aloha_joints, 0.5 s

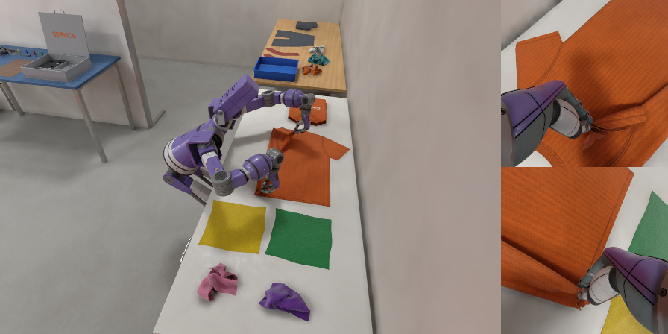R joints 141 64 -92 112 -84 104 -122, 432 -272 843, -63 0 -78, 76 -21 -62, 0, tips 13 41 124, 22 50 126, 2 51 125, -13 47 122. L joints 136 42 -79 72 100 -105 21, 559 224 894, -63 0 -78, -75 26 61, 0, tips 13 -42 123, 23 -50 126, 4 -49 127, -12 -47 122. Torso joints 220. Base. Camera 551 -1380 1956, -13 74 -66, 98 19 2
[2.365, 0.730, -1.372, 1.248, 1.740, -1.825, 0.367, 0.00, 0.013, -0.042, 0.123, 0.023, -0.050, 0.126, 0.004, -0.049, 0.127, -0.012, -0.047, 0.122, 2.468, 1.119, -1.605, 1.961, -1.465, 1.814, -2.134, 0.00, 0.013, 0.041, 0.124, 0.022, 0.050, 0.126, 0.002, 0.051, 0.125, -0.013, 0.047, 0.122, 0.220, 0.000, 0.000, 0.000]

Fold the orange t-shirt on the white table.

[2.309, 0.637, -1.440, 1.061, 1.740, -1.805, 0.267, 0.00, 0.020, -0.075, 0.105, 0.018, -0.028, 0.115, 0.005, -0.035, 0.119, -0.012, -0.047, 0.122, 2.446, 1.078, -1.619, 1.887, -1.447, 1.832, -2.165, 0.00, 0.020, 0.076, 0.104, 0.018, 0.026, 0.113, 0.005, 0.040, 0.119, -0.013, 0.048, 0.122, 0.220, 0.000, 0.000, 0.000]
